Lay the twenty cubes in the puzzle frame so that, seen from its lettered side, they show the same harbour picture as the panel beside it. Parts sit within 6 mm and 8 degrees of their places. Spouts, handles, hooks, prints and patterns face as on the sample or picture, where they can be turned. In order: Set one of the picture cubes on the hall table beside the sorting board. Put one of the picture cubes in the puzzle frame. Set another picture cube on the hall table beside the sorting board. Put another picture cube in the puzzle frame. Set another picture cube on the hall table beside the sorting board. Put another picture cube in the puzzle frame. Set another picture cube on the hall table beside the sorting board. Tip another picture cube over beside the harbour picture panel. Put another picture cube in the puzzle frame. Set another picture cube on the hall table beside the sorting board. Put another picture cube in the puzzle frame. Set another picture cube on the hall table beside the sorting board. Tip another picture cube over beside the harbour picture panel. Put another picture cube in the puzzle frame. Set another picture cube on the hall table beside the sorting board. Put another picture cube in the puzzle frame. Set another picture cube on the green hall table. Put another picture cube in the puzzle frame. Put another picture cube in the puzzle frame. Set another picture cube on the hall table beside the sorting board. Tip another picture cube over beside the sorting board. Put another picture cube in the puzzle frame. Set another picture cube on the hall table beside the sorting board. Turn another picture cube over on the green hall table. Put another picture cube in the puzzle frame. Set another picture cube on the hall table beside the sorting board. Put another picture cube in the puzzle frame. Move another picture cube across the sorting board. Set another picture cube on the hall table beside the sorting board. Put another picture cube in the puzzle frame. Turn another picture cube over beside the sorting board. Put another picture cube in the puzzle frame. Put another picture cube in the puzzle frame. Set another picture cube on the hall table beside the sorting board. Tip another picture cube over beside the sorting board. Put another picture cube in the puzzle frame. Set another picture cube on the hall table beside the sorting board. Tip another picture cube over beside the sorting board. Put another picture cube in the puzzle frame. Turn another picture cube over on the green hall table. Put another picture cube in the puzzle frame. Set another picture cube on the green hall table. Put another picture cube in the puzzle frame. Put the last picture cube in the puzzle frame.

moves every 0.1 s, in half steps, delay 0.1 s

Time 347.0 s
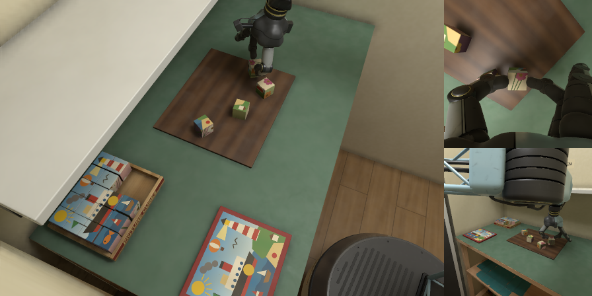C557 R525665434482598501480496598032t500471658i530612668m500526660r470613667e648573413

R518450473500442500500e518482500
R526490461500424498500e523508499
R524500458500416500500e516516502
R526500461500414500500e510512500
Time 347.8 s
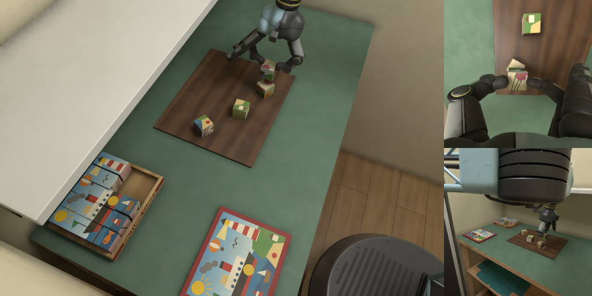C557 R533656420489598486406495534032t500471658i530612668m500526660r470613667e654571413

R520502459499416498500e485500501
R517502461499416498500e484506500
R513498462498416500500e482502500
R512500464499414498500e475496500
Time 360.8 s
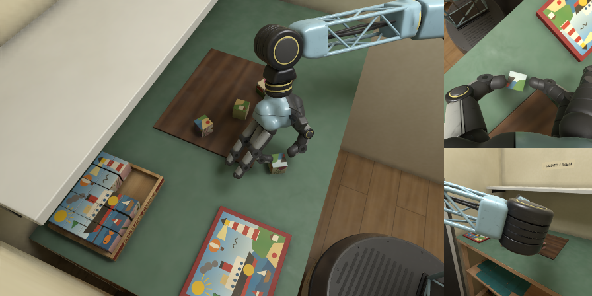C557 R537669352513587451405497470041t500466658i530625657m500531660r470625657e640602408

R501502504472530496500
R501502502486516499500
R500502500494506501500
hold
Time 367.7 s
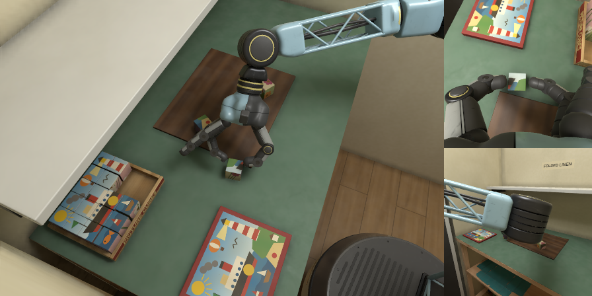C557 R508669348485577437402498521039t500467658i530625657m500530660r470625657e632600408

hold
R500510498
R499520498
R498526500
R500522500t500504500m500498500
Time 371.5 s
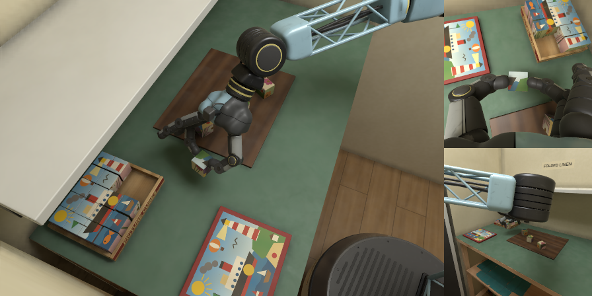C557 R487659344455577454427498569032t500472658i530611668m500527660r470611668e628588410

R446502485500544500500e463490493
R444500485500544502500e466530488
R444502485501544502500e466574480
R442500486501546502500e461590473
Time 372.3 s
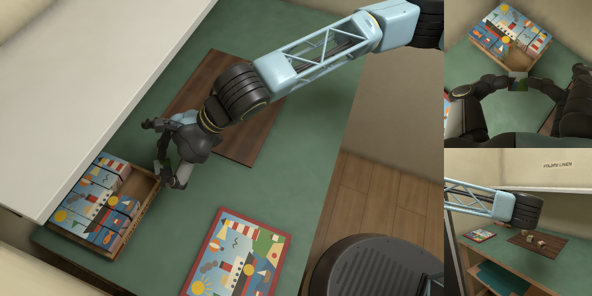C557 R463660339437577489482499598032t500472658i530611668m500527660r470611668e610600403

R419500479501562502500e388536435
R416500481502564500500e378526424
R424502482502558500500
R440502484502546500500
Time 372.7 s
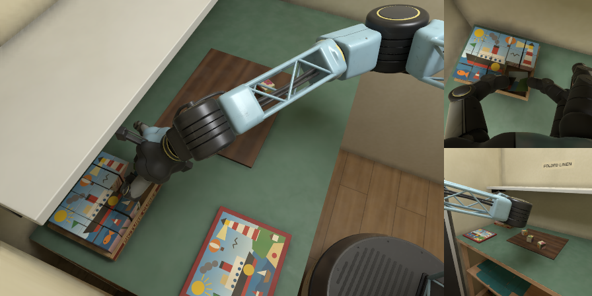C557 R449660336438577512518499598032t500472658i530611668m500527660r470611668e589607390

R465500492502528500500
R486500499502514500500
hold
hold
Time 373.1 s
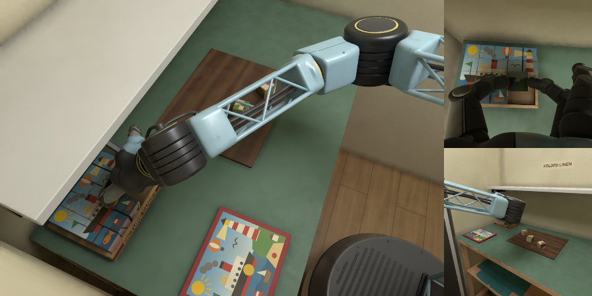C557 R441660334442577527540498592032t500472658i530610668m500527660r470611668e576608381

R500500500
R500500500502500500500
R500500500
hold
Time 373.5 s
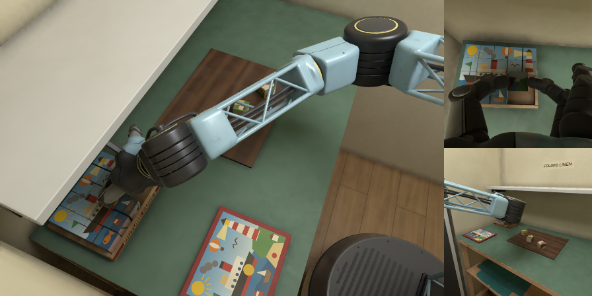C557 R441660334442577527540498592032t500472658i530610668m500527660r470611668e576608381

hold
R500516500e502516500
R500532500500502500500e499520496
R498546500e497510497
R496540499e495498497
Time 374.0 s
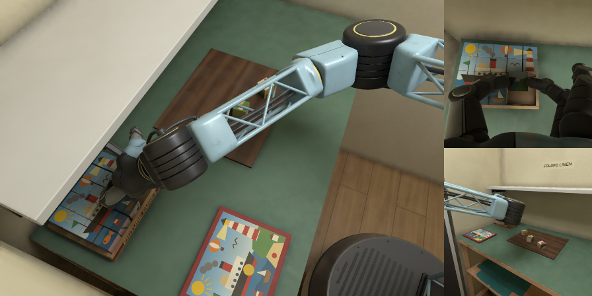C557 R441663334442577528540498591032t500472658i530610668m500527660r470611668e576610381

R496538499
R495528497
R494516492
R492506490
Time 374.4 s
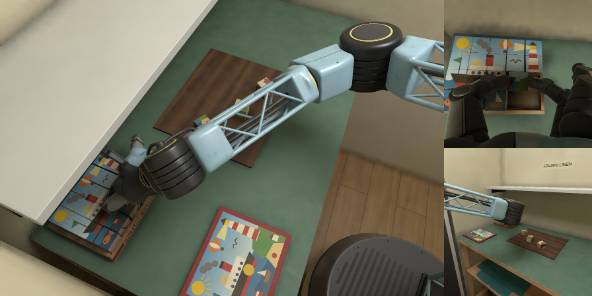C557 R440671334442577528541497591032t500472658i530610668m500527660r470611668e575611380

R494504492
R495502495
R499502498
hold
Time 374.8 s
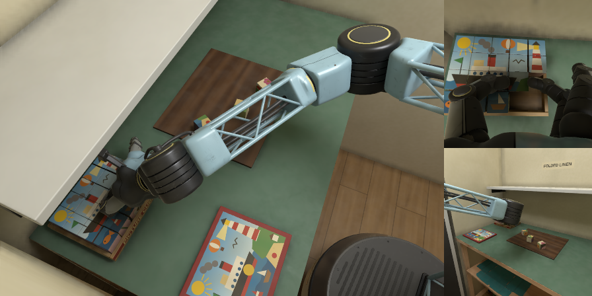C557 R439671333442577528541498591032t500473657i530610668m500528660r470611668e574611379

hold
hold
R499502498
Rm500499500
Rt500499500m500501500
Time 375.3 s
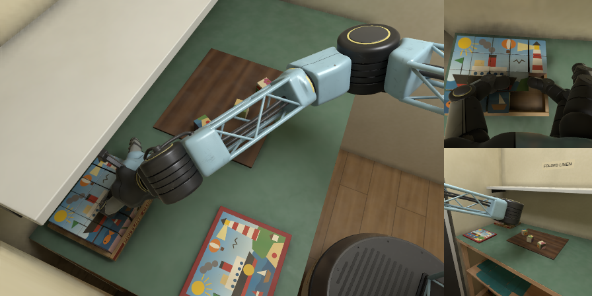C557 R438671332442577528541498591032t500473657i530610668m500528660r470611668e574611379

hold
R500500500t500498500m500501500
R500486500t500497501m500502500
R505470503t500496501m500503500
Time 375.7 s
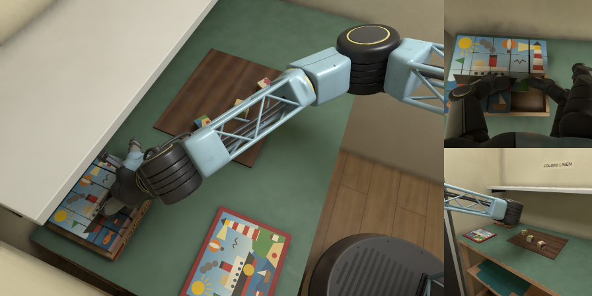C557 R438671332442577528541498591033t500472657i530610668m500529661r470611668e574611378

R527456525t500496501i500505497m500502500r500505497e525484526
R554458550i500509493r500509494e557488548
R579470574t500497500i500511492r500511492e584494563
R591486585i500508493r500508493e600498566
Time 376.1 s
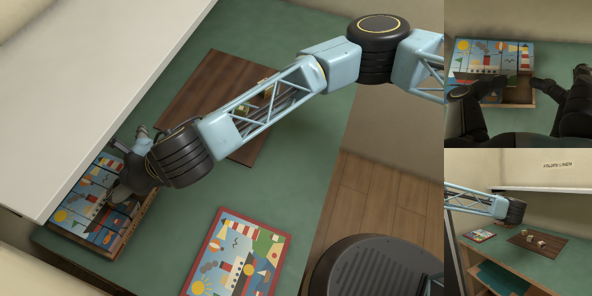C557 R445663338442576528541498591039t500469658i530616664m500531661r470617663e578608383

R592496583i500506495r500505495e602492563
R585498577i500504497r500503497e596478557
R583496577499496496500r500505496
R591498585496488491500r500505496
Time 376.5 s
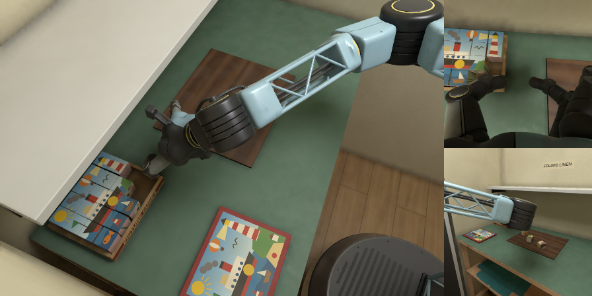C557 R463662354442576528541498591040t500467657i530624657m500531661r470620661e598606396

R596496592495480485500r500505496
R599496595494472480500i500502498e620446548
R596494592493464476500e612434540
R593494594494460472500e597426533
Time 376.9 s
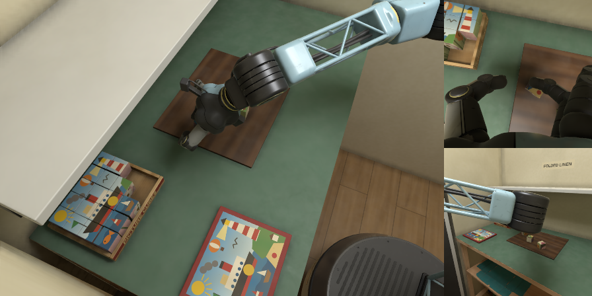C557 R482662372447583517526497596040t500467657i530623659m500531661r470624657e621598407

R592492591497456470500e577422524
R589494586497454467500e560434516
R587494586500454465500e545440510
R588494588504452464500e531442507
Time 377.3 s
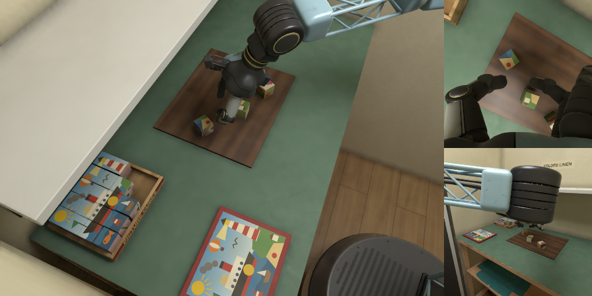C557 R500661389461592502496496600040t500467657i530623659m500531661r470625657e638584412

R592496589508448465500e523442505
R594494592511448463500
R591498587512448466500
R582510579515454469500
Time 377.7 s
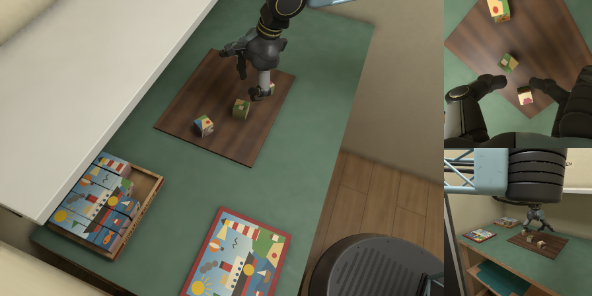C557 R519660407483599498461495592040t500467657i530623659m500531661r470625657e644573413

R569526565514462475500e504470499
R542538541510478484500e498496500
R515542514
R500526502
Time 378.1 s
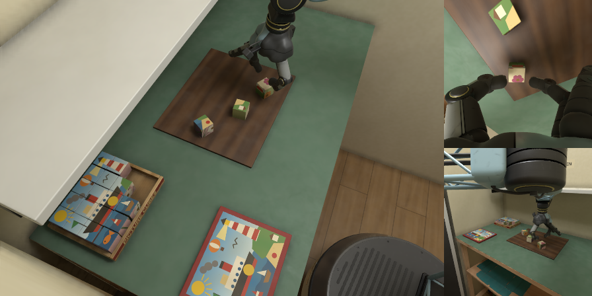C557 R531666418497600503441496580040t500467657i530623659m500531661r470625657e646567413

hold
R500502500500500500500
hold
hold
hold
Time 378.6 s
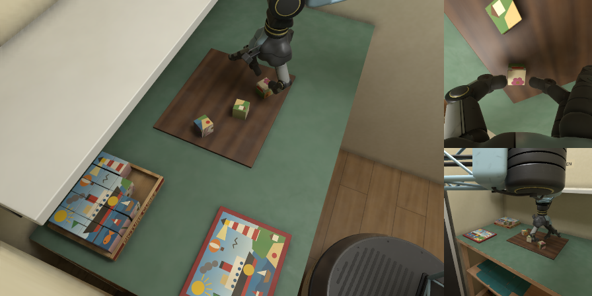C557 R531668418498600503441496580040t500467657i530623659m500531661r470625657e644568413

hold
R502508500500498500500
R503518503
R503524503500498500500e504516501
R502520500t500502500i500502498m500498499e500516500
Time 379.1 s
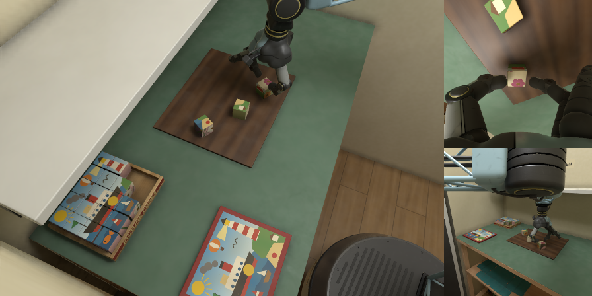C557 R531671418498600503440496580040t500467657i530623659m500531661r470625657e644569413

R500514500t500505501m500494500e500510500
R500508500e500504502
R500504500t500504500m500495500e501506502
Rt500500499i500502498m500498499r500498501e500502500
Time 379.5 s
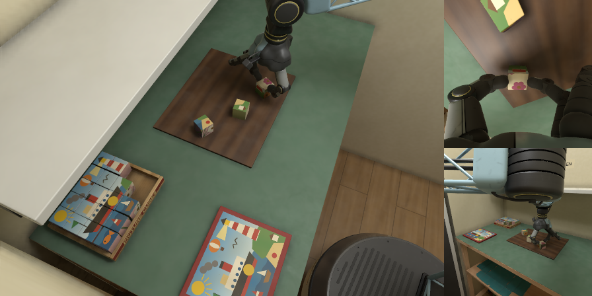C557 R532673418498600503439496579034t500470658i530622659m500527661r470625657e644571413

R500500500t500500499i500499501r500495504
Ri500497502r500493506
R500498498t500502500i500497503m500497499r500494505
R500496498i500497502r500493505
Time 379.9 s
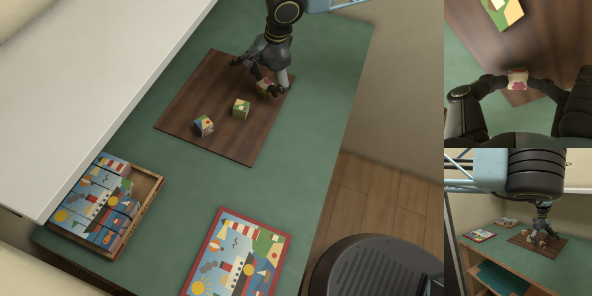C557 R532673419498600503439496579033t500470657i530620661m500527660r470620661e645571413

R500494500i500495504r500493505
R500492500m500497499r500494504
R500480500t500502499i500495503
R500462498i500497502e508478500
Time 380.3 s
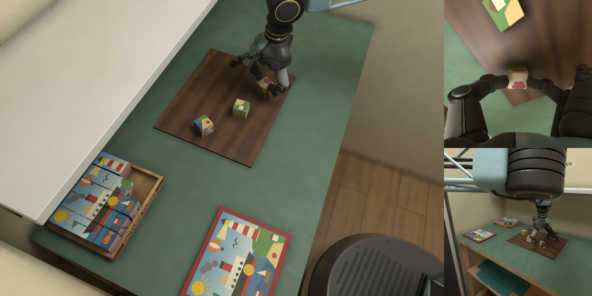C557 R532672418498600503439496579032t500471658i530615665m500526660r470612666e645570413

R500432492r500499501e508466500
R503414476i500498501e511452498
R507432434500498500500e511458498
R512470394500492500500e511476498
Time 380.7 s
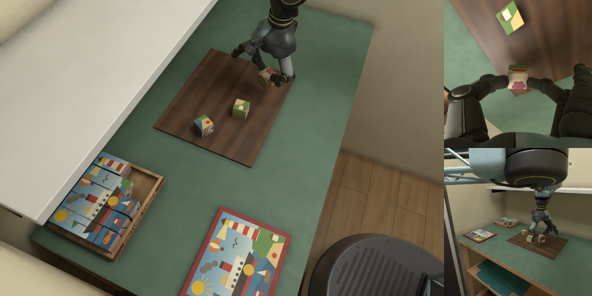C557 R532658415497600504440495580032t500471658i530612667m500526660r470611667e646564413

R514496380495470503500e515492499
R512502394493444504500e518506500
R510502420490424506500e522520501
R507502444489418504500e518524502
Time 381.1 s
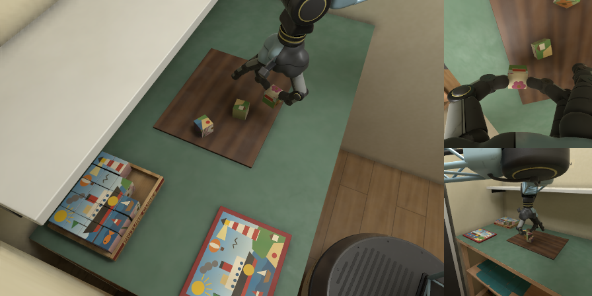C557 R535656393494600500421495561032t500471658i530610668m500526660r470611668e649561413

R505504462489418504500e508528502
R503504470487420501500e500526502
R502504474487418501500
R502502476488418499500e481524502
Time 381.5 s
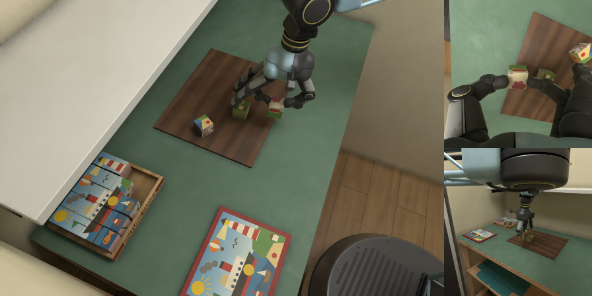C557 R536657385495599489401496509032t500471658i530610668m500526660r470611668e651565413

R500500475488418497500e471522501
R500502473489418495500e461520501
R500504475489416493500e451512499
R500500473489416493500e443506497
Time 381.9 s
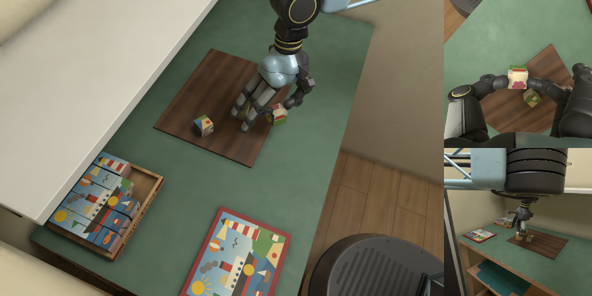C557 R536657380505598481411496454032t500471658i530610668m500526660r470611668e646569413

R500500473492416492500e437500496
R500500471494418490500e432498494
R499500471496418489500e426494491
R499502471497418487500e425490489
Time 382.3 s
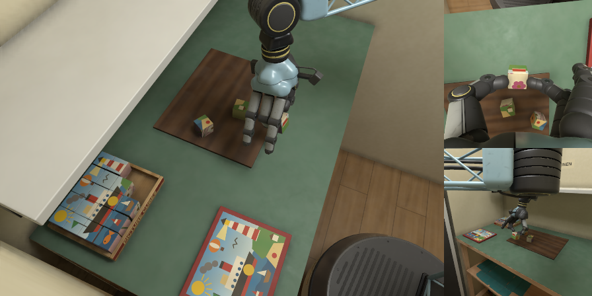C557 R537657375522596483451495413032t500471658i530610668m500526660r470611668e635570412

R499502469497416487500e426484485
R501502469499416487500e429482486
R503500470501416488500e432478482
R501496469503418488500e435472481
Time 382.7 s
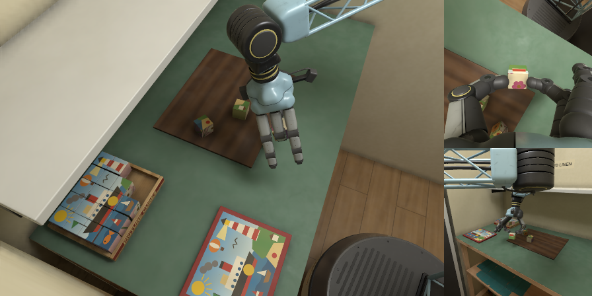C557 R537658369536593498508495400032t500471658i530610668m500526660r470611668e621568410

R501504467505418489500e439478480
R501500467507418489500e447472481
R505500468509418490500e449472480
R505500468510418492500e457472482
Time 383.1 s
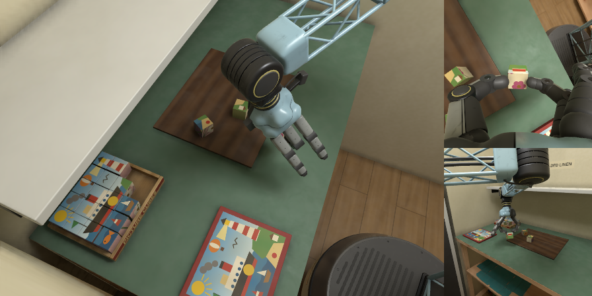C557 R538658364537590523561495421032t500471658i530610668m500526660r470611668e609563406

R505500468510416492500e465468484
R507500469510416494500e475462486
R509502469511418496500e479462485
R507506471513420499500e486464489
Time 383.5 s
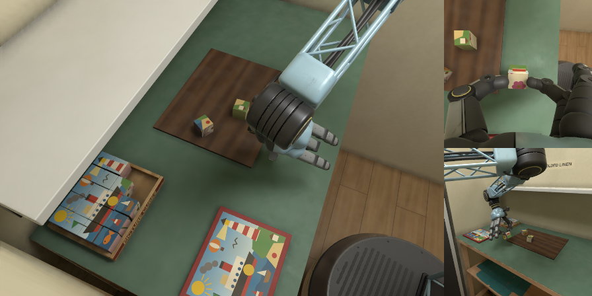C557 R538658359523587544592495461032t500471658i530610667m500526660r470611668e602556403

R508530475511432498500e484488490
R506560481506450499500e486516497
R502570490502474500500e486536499
R501562496500490500500e484538496
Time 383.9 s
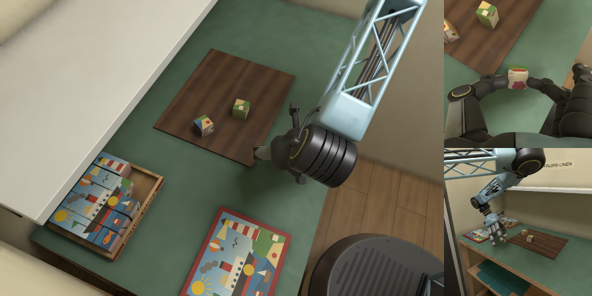C557 R539666354498583556599495510032t500471658i530611667m500526660r470611668e598553401

R500538500e494530501
R500520498e498516501
R504510484e489512495
R503508470e478512491
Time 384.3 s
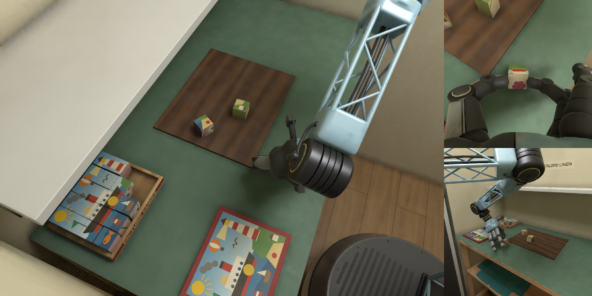C557 R539673354497583556599496512032t500471658i530611667m500526660r470611668e596559401

R503512462e472522487
R504516466e471524485
R504520472e476524488
R503518478e480520489
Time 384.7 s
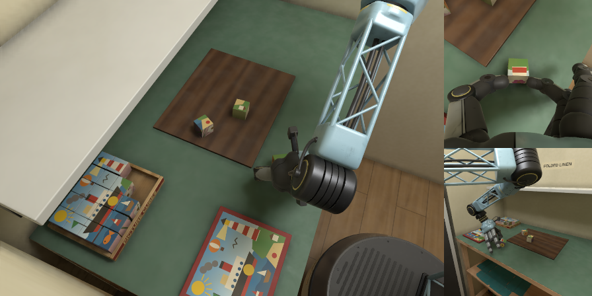C557 R540675347497583556599495511032t500471658i530611667m500526660r470611668e591563398

R501512488e491514496
hold
hold
hold
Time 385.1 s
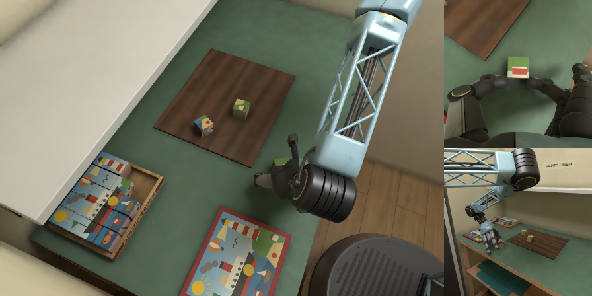C557 R540677345497583556599496511032t500471658i530611667m500526660r470611668e589566397

hold
Rm500499500
Rt500501500m500499500
Rt500499500m500501500
R500498500
R500484500t500498500m500502500
R500468500498504500500t500498500m500502500e509480504
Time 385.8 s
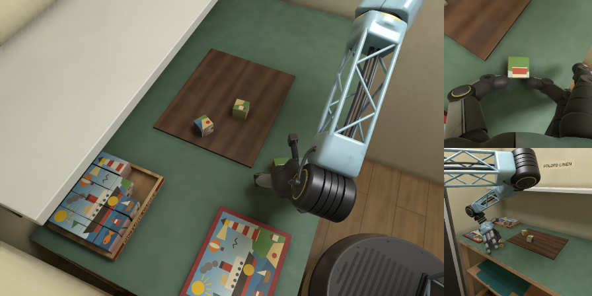C557 R540677345497583556599495511032t500471658i530611667m500526660r470611668e589566397

R500458502485520501500t500496500i500505497m500504500r500505496e539484519
R499458506473538500500t500497500i500509493r500509493e566500534
R498472510460554503500i500511492r500511492e592524544
R496488509453564508500i500509493r500509493e607546545
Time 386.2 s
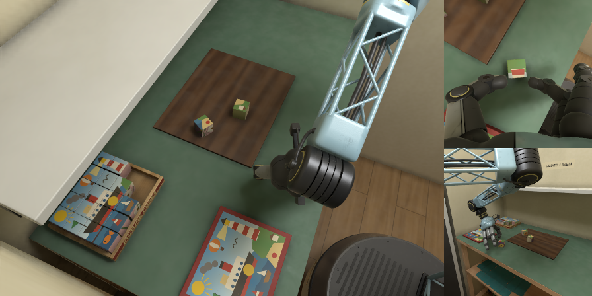C557 R540670345504588548600496499039t500468657i530614665m500530660r470614665e596563400

R497498512452570513500i500506495r500506495e619556544
R499500512457572519500e621562536
R502500509467576519500i500502498e613566528
R503500507475580519500e593560515
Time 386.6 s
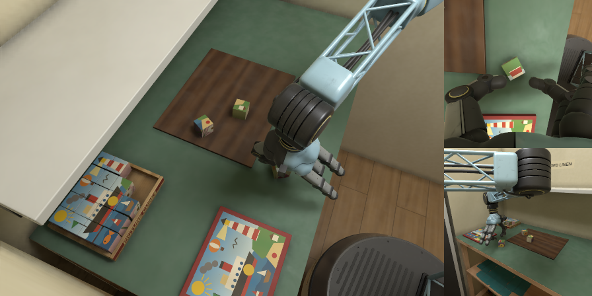C557 R540669346511598515589497455041t500467657i530623658m500531660r470624658e617573409

R501502504484582515500e575550511
R501500504491582512500e556542505
R501500504496582509500
R499500504497582505500e533528501
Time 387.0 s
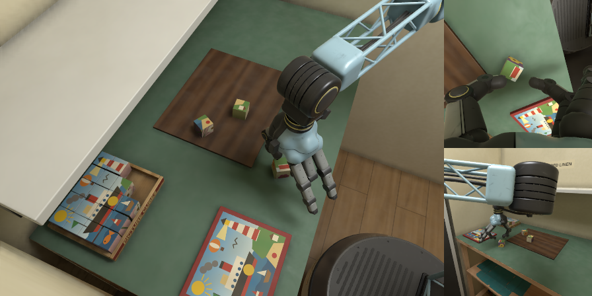C557 R540669346504600499551497414041t500467658i530624657m500531660r470624657e633583411

R499500504500584502500e519532498
R500502502500584500500
R500500502501584496500e501524496
R499500504497582493500e501524496
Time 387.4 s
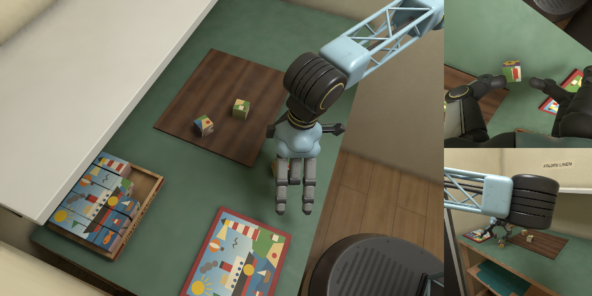C557 R540669347500600497495497400041t500467658i530624657m500531660r470624657e637589411

R497500503494582488500e495528495
R499500506490580483500e497526495
R497500505483576477500e497534493
R498502508473572473500
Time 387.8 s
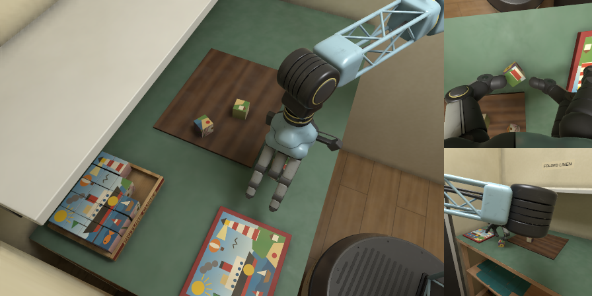C557 R540669348505600492442497419041t500467658i530624657m500531660r470624657e637594410

R498502508464566471500e517550490
R500502508455562473500e529554488
R500504510450558478500e540530495
R500504510453554483500e552526496
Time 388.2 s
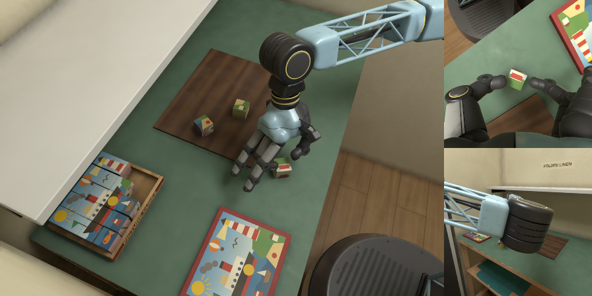C557 R539669348514593465410497456041t500467658i530624657m500531660r470624657e640603408

R502502509461542489500e550516497
R501502502472530496500e539506499
R500500502486516499500
hold
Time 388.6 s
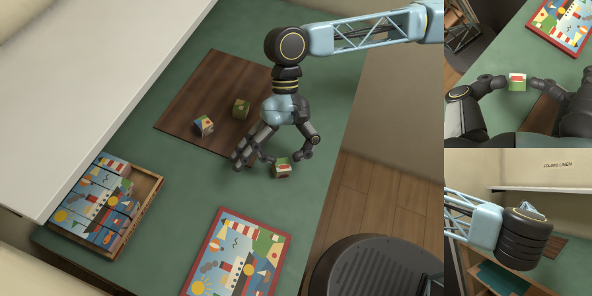C557 R539669349507578438401498486041t500467658i530624657m500531660r470624657e649606408

R500500500498500500500e500494502
Re500494502
hold
hold
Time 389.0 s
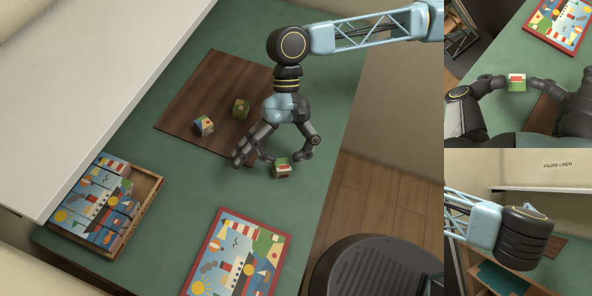C557 R539669349506577436401498488041t500467658i530624657m500531660r470624657e650605408

hold
R500510500500496500500
R500520500500490500500
R500524500
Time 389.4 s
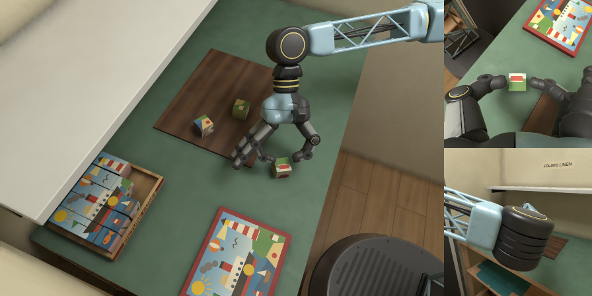C557 R539670349507577436401498487041t500467658i530624657m500531660r470624657e649605408

R500522500t500502500m500498500
R500514500t500506500m500495500
R500508500
Rm500495500
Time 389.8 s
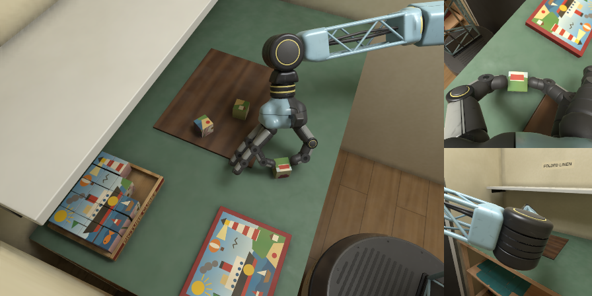C557 R539674349509576436401498484036t500469658i530624657m500528660r470624657e647606408

Rt500498500m500499500
Rt500499500i500497503m500497499r500497503
R500500500i500494505r500493506
R500498500t500502500i500493506m500497499
R500496500t500502499i500492506m500497499r500493505
